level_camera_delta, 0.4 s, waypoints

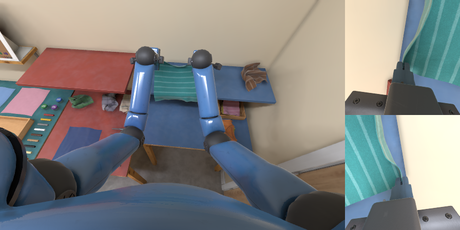R 123 512 623, 7 67 74, 5 -74 67, 2. L -77 512 644, 11 66 74, -9 75 -66, 2. Base. Camera 1755, 0 86 52, 100 0 0

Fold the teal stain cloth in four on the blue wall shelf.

R504500539498500501499 L504500539498500500498 B500500500
